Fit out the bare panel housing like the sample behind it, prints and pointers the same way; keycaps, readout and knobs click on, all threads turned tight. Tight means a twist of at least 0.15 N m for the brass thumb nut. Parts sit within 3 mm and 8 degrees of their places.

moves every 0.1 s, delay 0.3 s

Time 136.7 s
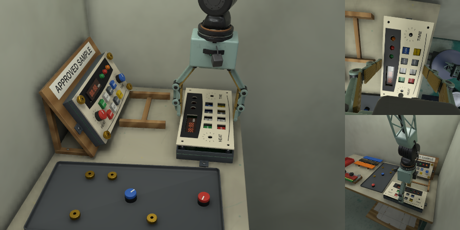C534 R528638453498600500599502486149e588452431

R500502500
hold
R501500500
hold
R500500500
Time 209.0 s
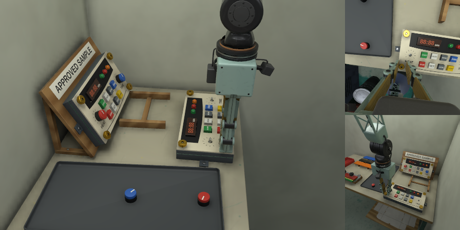C534 R535635419500600500513500599026e590446409

R530500500
R510499507
R483500509
R466500506
R470501500
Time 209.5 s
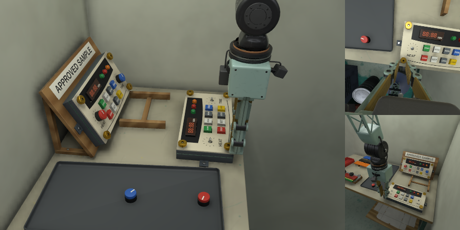C534 R544635417499600501513499599026e593444408

R490500493
R518500491
R534500494
R530500499
R510500507
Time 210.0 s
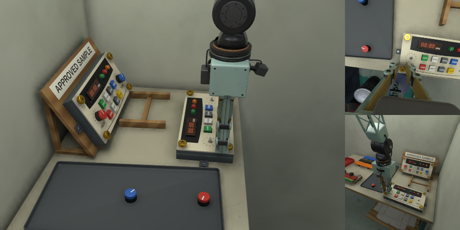C534 R535635418501600500513500599027e589447408

R483500510
R467500507
R470500500
R489500493
R517500490
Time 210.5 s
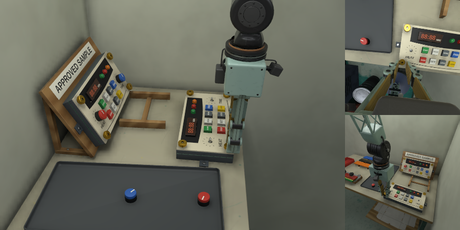C534 R540635418500600500513500599027e592444409

R534500494
R530500500
R510500507
R483500510
R466500506
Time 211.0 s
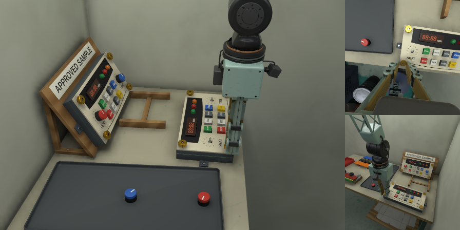C534 R543635417500600501513499599026e591445408

R470501500
R490501493
R517500490
R533499494
R530499500
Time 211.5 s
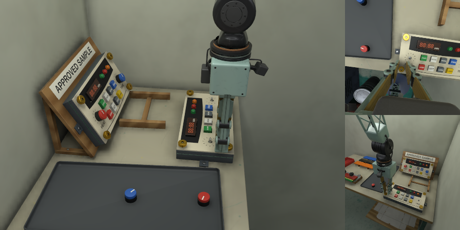C534 R534636418501600500513500599026e589447409

R511500507
R483500510
R466501506
R470500500
R490500494
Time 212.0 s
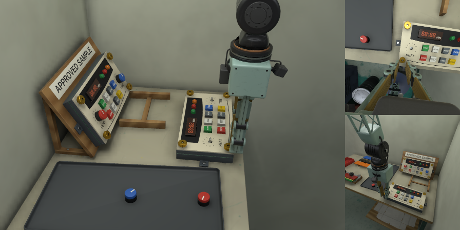C534 R544635418499600500513500599028e593443408

R517500490
R533500494
R530500499
R510500507
R482501510
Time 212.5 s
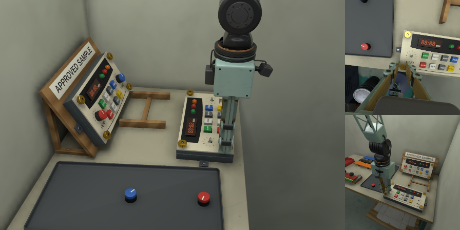C534 R539635417500600501513499599027e590446408

R466501507
R469501501
R487500494
R507500495
R517500499
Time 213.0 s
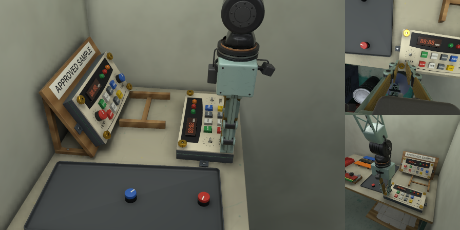C534 R536635419500600500513500599027e590446409

R516500501
hold
R500500501
hold
R500500500500500500485
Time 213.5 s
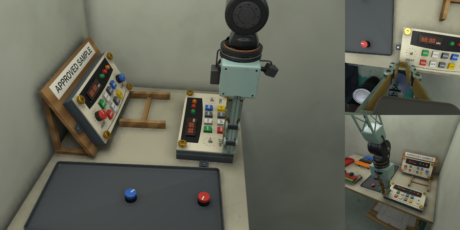C534 R539635418500600500513500599026e591445408

hold
hold
hold
hold
hold
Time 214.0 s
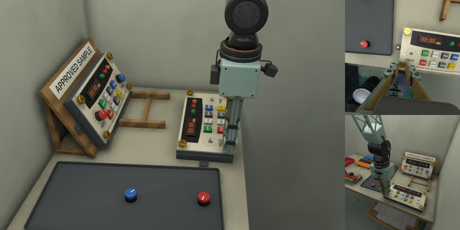C534 R539635418500600500513500599022e591445408

R500500500500503500500
R500501500500517500500
R500502500500533500500
R500503500500541500500
R500503500500542500500
R500502500499542500500
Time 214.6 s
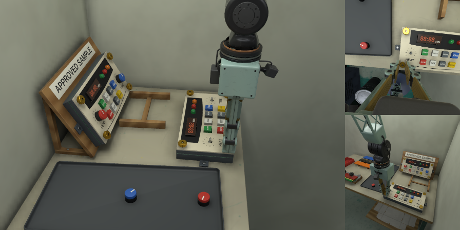C534 R539636418500600500522500597022e591445408

R500502500500542500500
R500502500500543500500
R500502500500544500500
R500501500500543500500
R500501500500540500500
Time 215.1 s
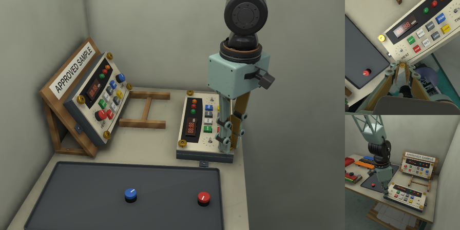C534 R539636418500600500582500557021e590445408

R500501500500525500500
hold
hold
R500501500500502500500
hold
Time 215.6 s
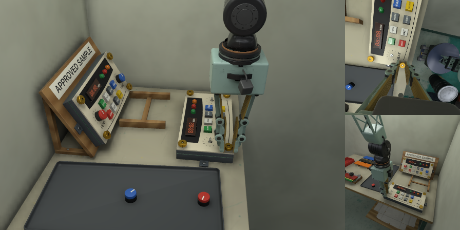C534 R539636418500600500600500492020e590446408

R500501500500501500513
hold
hold
hold
R500498500
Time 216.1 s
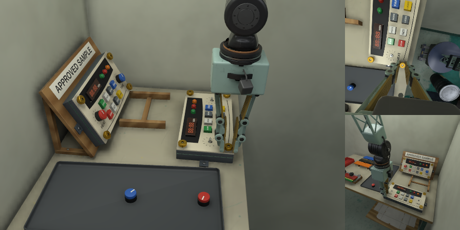C534 R539636418500600500600500491020e590445409

R499490498
R497481493
R490480478500499500500
R482485462500498499500
R475493448500497499500
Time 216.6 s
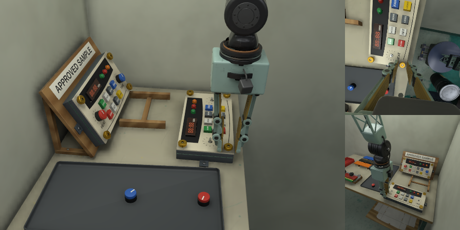C534 R539635418500600500600500490033e591445408

R472498444500497500500
R473502445499497500500
R476505450499497500500
R481512462
R488519474498499501500
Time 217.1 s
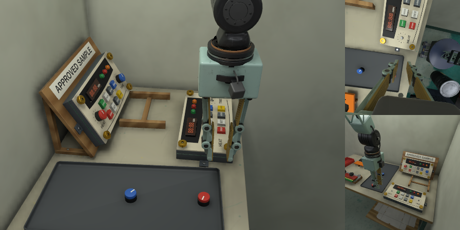C534 R529628398500600501600500494033e591444394

R494520488
R499514496
R501507500
R500503501
hold
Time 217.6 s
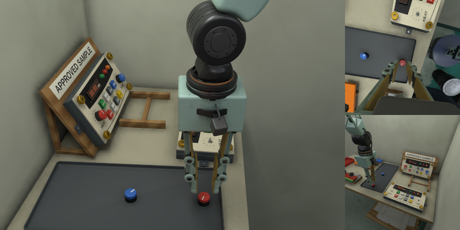C534 R520635380501600502600499497033e583451383

hold
R500506499500500500506
R500512499
R499515500
R500512500
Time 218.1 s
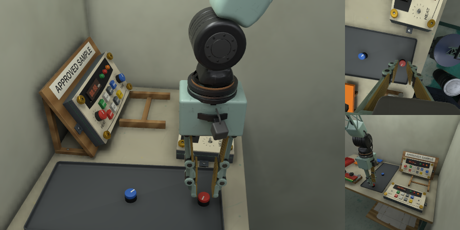C534 R520636380500600500600500497033e582451384

R500507500
R500503500
R500501500
hold
R500500500
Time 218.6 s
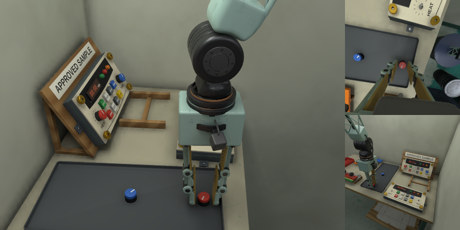C534 R520642380501600500600499497039e578455383

hold
R500500500500500500476
hold
hold
hold
hold
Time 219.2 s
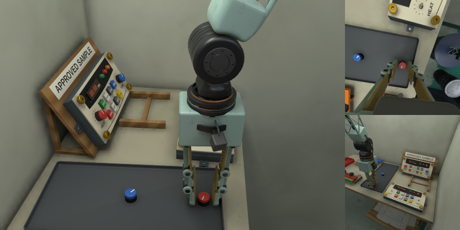C534 R520643380500600500600500497039e578455383

hold
R500498500
R500490500
R500479501500502500500
R501469503500512500500
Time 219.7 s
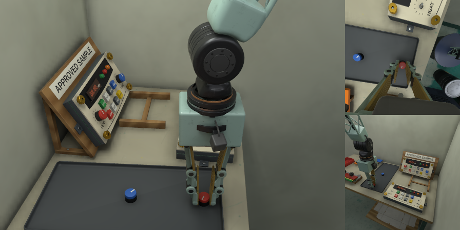C534 R520643380500600500600500497025e578455383

R501466508500522500500
R504473523500529500500
R505484537500532499500
R507494546499534499500
R507498547500534499500
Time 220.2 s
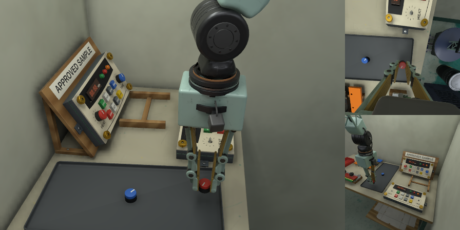C534 R520631382500600500598501480025e586448385

R508500548501533500500
R508501547502533500500
R508501545502532499500
R507501541502529499500
R505504534502523499500
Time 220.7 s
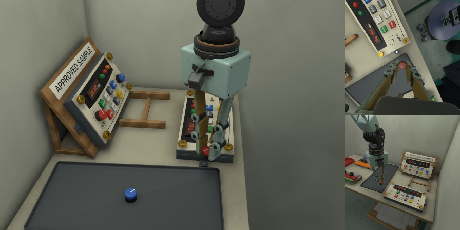C534 R524626404500600498569499427025e591444399

R504506526502516500500
R503508517502508500500
R502508509
hold
R500502500
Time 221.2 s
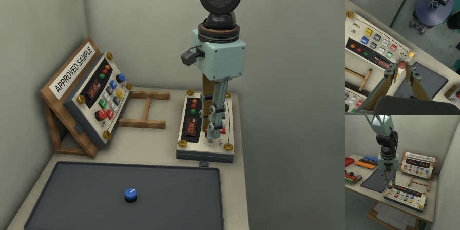C534 R527628424500600499527499404025e592445411

R500500500
hold
hold
hold
R500504499
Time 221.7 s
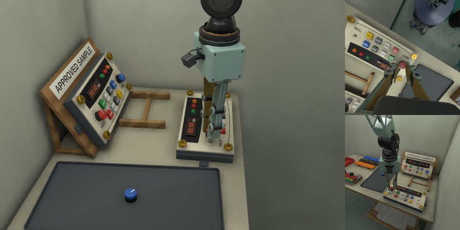C534 R528630426500600500526500403025e590446412

R501507499
R500509500
R500509500
R500511500
R500511500
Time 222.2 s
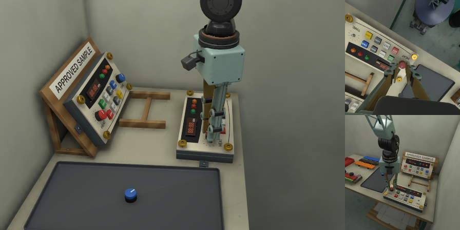C534 R528632426500600500526500403025e589447412

R501510500
R501511500
R501512500
R501511500
R501507500
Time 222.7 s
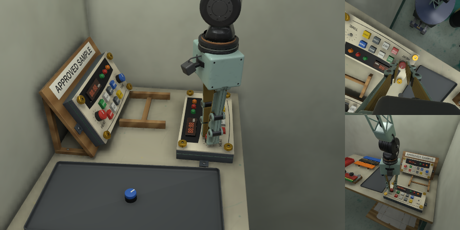C534 R528635426500600500526500403025e587449413

R501503500
R501500500
R501498500
hold
hold
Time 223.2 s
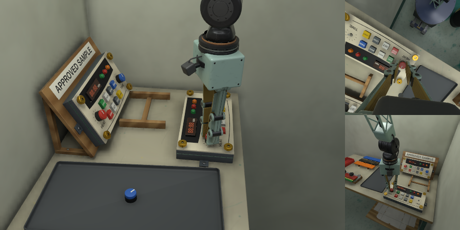C534 R528635426500600500526500403025e587449413

R501498500500500499511
hold
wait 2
R497495498
R495488496
R487484488
